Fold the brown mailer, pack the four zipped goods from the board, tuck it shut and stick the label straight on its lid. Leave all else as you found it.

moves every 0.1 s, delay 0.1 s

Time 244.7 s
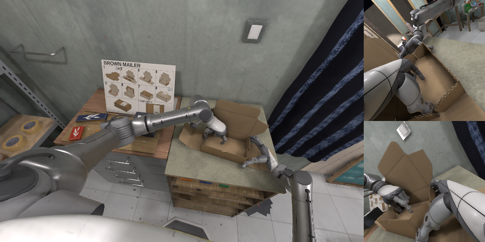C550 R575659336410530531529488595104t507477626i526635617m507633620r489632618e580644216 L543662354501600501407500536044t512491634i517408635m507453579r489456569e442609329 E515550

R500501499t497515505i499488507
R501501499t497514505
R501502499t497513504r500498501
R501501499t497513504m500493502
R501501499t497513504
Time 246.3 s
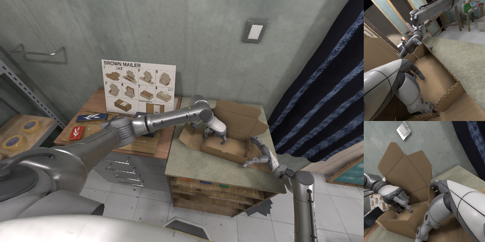C550 R576658335410530531528488595104t508480627i526634618m507632621r489631619e581643215 L543662354500600501407500536044t512490634i517407635m507453579r489456569e442609329 E515550

Rt496511503
Rt496511503i498488506 L497509500
Rt496512504m500493502r500498501 L497501500
Rt496512505 L499489498501498504500
Rt496512504r500498501 L501476495501497502500t501491500i499510500
Rt496512504m499494502r500498501 L494469493500495498500t502481499i501519499m500500499
Rt496512504 L483471494499493494500t502481499i501519499m500500498r500500499
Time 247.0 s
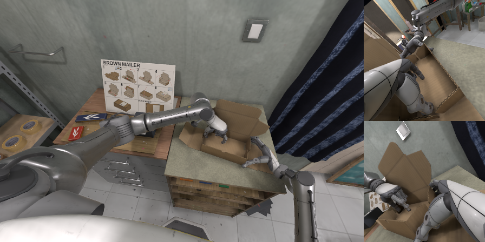C550 R575658335410530531529488595104t508481628i526633619m507631622r489630619e580643214 L542657352498600501406498534044t512490634i516407636m507453579r489456569e441607329 E515550

Rt496512504m499494502 L468481500498493492500t499505500i500498500m500500501r500500502
Rt496514504i498488506m499493503 L456492508497494492500t498509501i499494501m500500502
Rt496517505i498488507m499493504 L449500513497495492500t499506500i499497500
Rt496517505i498489506m499493503 L448502514498496492500t501497500
R500502500t497518505 L449501513498496492500t501493499i501506499
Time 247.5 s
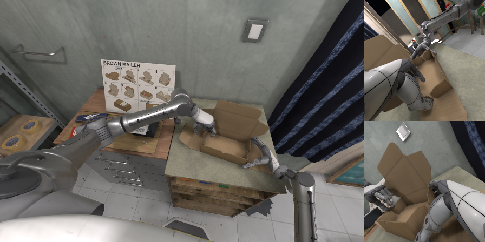C550 R576658335410530532530488595104t508480629i526630621m507628624r489628620e580643214 L526649354511599498403511523033t513484634i516417636m507453580r489456571e419608324 E515550

Rt497519505i498489505 L449501513498496493500t502477496i503521496m500500498r500500498
Rt497519505 L449502513498496493500t500499500i500501500m500500501r500501500
Rt497519505m499493502 L450503514498496492500t499503501m500500501
Rt497519505 L452507514498495490500i498489502r500500501
Rt497519505 L455512513498494487500
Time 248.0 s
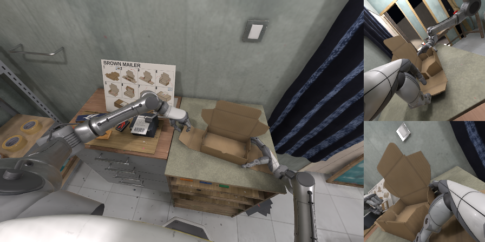C550 R576658335410530532530488595104t508481629i526630622m507628624r489628620e580643214 L500650362526597497405526515019t515474633i517425635m507453580r489457571e397606314 E515550

Rt497520505 L470510508499496489500
Rt497520505 L487505503
Rt497519505
Rt497519506i498488506
Rt497520506
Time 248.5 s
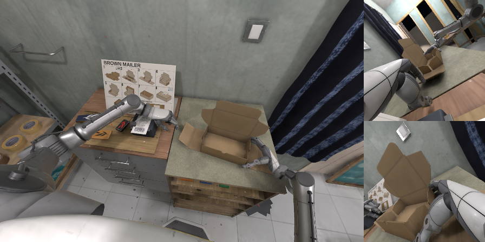C550 R576658335410530532530488595104t508481629i526631622m507628624r489628620e580643214 L487653366539592497409540509025t514478634i516421635m507453580r489457571e390608306 E515550

Rt498520506
Rt498521505m499493502
Rt498521505 L500499498
Rt498521505
Rt498520505
Rt498520505
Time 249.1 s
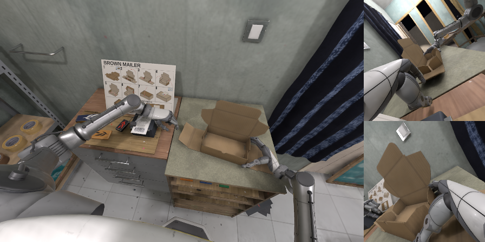C550 R576658335410530532530488595104t508481629i527631622m507628625r489628620e580643214 L487653366539592497408539509025t514478634i516421635m507453580r489457571e390608306 E515550

Rt498520505
Rt498520505 L505496500500502500500t501496500i500502500
Rt498521505 L516484502500508501500t501493500i500506500
Rt498520505 L528476502500512502500t502490500i500509500
Rt499521506 L536481498500511502500t501495500i500511500
Rt499521506 L540492492500507501500t501496500i500505500
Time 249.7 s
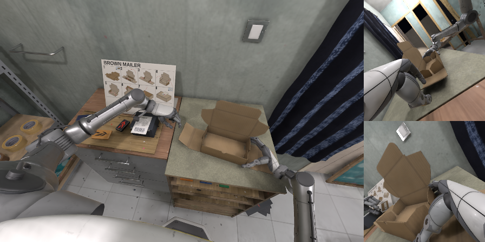C550 R576658335410530532530488595104t508481628i527631622m507628625r489628620e580643214 L493648366537592493409538518016t515472634i516426636m507453580r489457571e395606312 E515550

Rt499521506m498493502 L542502487t500497500i500504500
Rt499523506m498492503 L540508485
Rt499522506 L533516486t500496499i501506499m500500499
Rt499522506 L525520489t500501500i500501500m499500500
Rt500522506 L520519491t500499500i500499500
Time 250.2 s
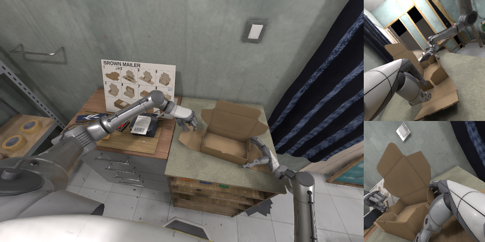C550 R576658335410530532530488595104t508481629i527631622m507628625r489628620e580643214 L513650360536593490410537524007t516466634i517433635m507453580r489457571e408610317 E515550

Rt500522506 L516514493i499498500
Rt500523506 L513508494
Rt500523506 L512502494m501500500
Rt500523506 L512500495
Rt500523506 L510498496
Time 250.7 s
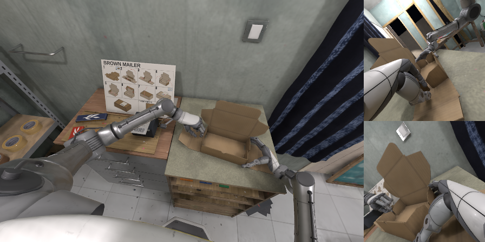C550 R576658335410530532530488595104t508481629i527631622m507628625r489628620e580643214 L522656357536593490410537524005t516466634i517436635m506453580r489457571e414615316 E515550

Rt500523506 L502493498i499495501
Rt500523506 L495486500t499503500i498489502
Rt500523506i497488505 L493477502t499506500i499485502
Rt500523506m498492502 L495470501t499508500i500491501
Rt501523506 L497467501i500496500
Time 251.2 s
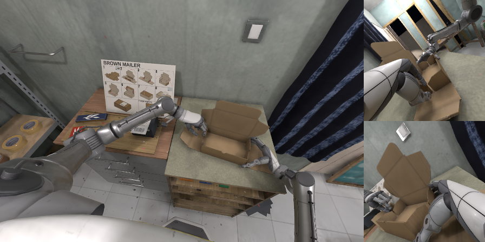C550 R576658335410530532530488595104t508481629i527631622m507628625r489628620e580643214 L522651357536593491410537524011t515468634i516429636m507453581r489457571e413613318 E515550

Rt501523506 L498471500i500501499
Rt501523506 L498483500t500501500
Rt501523506
Rt501523506
Rt501523506r500499501
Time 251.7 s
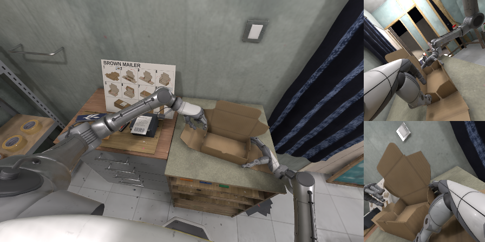C550 R576658335410530532530488595104t508481629i526631622m507629625r489628620e580643214 L521640357536593491410537524018t515474634i516426635m507453581r489457571e411609320 E515550

Rt501523506r500500501 L494500500t501498500i500501500
Rt501523506 L475500505500501499500t500496500i500502500m499500499
Rt501524506r500499501 L458501509499501497500t500499500i500499500m499500500
Rt501524506 L452504510499501497500i500499500
Rt501524506m499493502r500498501 L459509508499501498500t500496499i500504499m500500499r500500499
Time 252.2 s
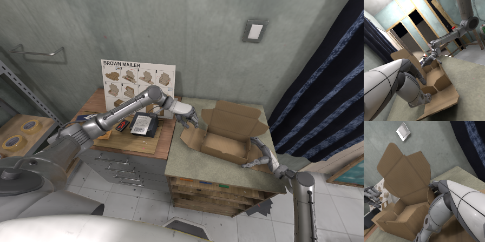C550 R576658335410530532530488595104t508481629i526631622m507629625r489628621e580643214 L509640360538592490412540524016t515471634i517426635m506453580r489457571e405608318 E515550

Rt501523506r500497501 L476517505499501498500t500499500i499501500m501500500r499500500
Rt501523506 L493521501499501498500t500497500i500501500r500500499
Rt501523506r500497502 L504517498t500502501i500497501m500500501r500500501
Rt501523506i497489506m498493502 L508512496500500499500t500498500i500502500
Rt501523506i497489505 L508508496t501496500i500504500
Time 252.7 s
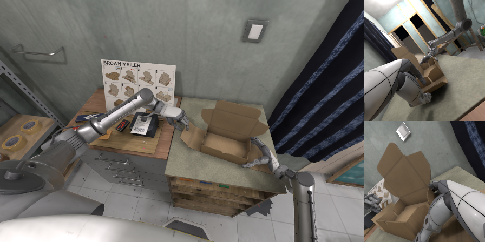C550 R576658335410530532530488595104t508482629i526631622m507629625r489627622e580643214 L502649362542590488413543525014t515470634i517426635m507453580r489457571e401610313 E515550

Rt501523506r500496502 L506505497t501495500
Rt500523506r500495502 L504502498t501496500i500504500
Rt500523506 Lt501496500i500504500
Rt500523506r500495503 Lt501496500i500504500
Rt500523506 Li500504500
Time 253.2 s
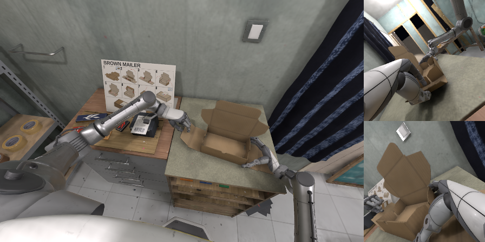C550 R576658335410530532530487595104t508481629i526631622m507629625r489627622e580643214 L504651361542590488414544525005t516464634i517433635m507453580r489457572e403612313 E515550

Rt500523506m498493501r500494503 L501499499t500496500i500504500
Rt500523506r500493503 Lt500496500i500504500
Rt500523506i497490505m498494501r501492503 Lt501496500i501505500
Rt500523506 L501498499t501496500i501505500
Rt500524506 Lt501496500i501505500
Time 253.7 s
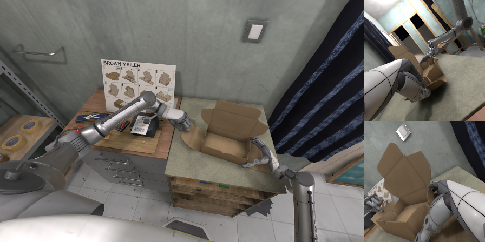C550 R576658335410530532530487595104t508481629i526631622m507629625r489626623e580643214 L505651361542590488414544525000t517458634i518439636m507453580r489457572e403612313 E515550

Rt500523506 L500499499t500499500i500505500
Rt500523506 Lt500497499i500503499m500500499r500500499
Rt500523506 Lt501493497i501507497m500500497r500500497
Rt500523506r500492504 Lt501487495i502510495m500500496
Rt500523506i498490504r500491504 L503495498501500503500t501489496r500500497
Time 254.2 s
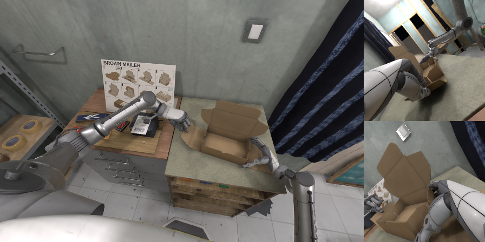C550 R576658335410530532530487595104t508481629i526631622m507629625r489626623e580643214 L505650361542590488414544525000t517457634i518441636m507453579r489456570e403612313 E515550

Rt500523506 L508489496502500508500t501489496i502511496m500500497r500500497
Rt499524506i498491504r501490504 L512485495503500511500t501490496m500500497r500500497
Rt499524506 L514483494504499512500t501490497m500500497r500500497
Rt499524506 L518483493504499514500t501490497m500500497r500499497
Rt499524506r501490504 L522482491504499515500t501490497m500500497r500499497
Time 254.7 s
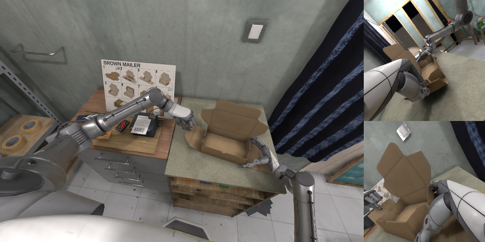C550 R576658335410531532530487595104t508481629i526631622m507629625r489626624e580643214 L509645359527596493407527526000t517457634i518442635m507453574r489456565e404607318 E515550

Rt499524506r501489504 L525483490504499515500t501489496m500500497r500499497
Rt499524506m499495501 L526485489504499514500t501490496m500500497r500499497
Rt499524506 L527487489504499513500t501490496m500500497
Rt499524506 L527489489503500512500t501490497m500499497r500499498
Rt499524506 L526492489502500510500t500491497r500499499
